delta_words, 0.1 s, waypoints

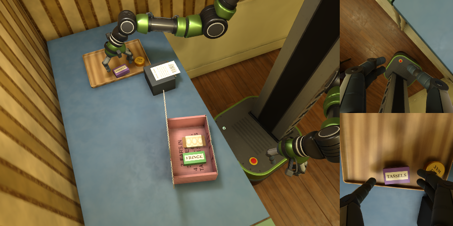R -262 859 788, -7 99 12, 84 0 54, 89, tips 0 -54 146, 12 52 147, -12 52 147. L 356 821 284, 7 100 -4, -87 9 48, 46, tips 0 32 145, 12 -31 147, -12 -31 147. Base. Camera 921, -3 86 52, 100 3 0

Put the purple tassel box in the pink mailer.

R down 20 ccw 1 open 2t500499500i500501500m500501500 L right 0 open 1t500500500i500500500m500500500 B500500500
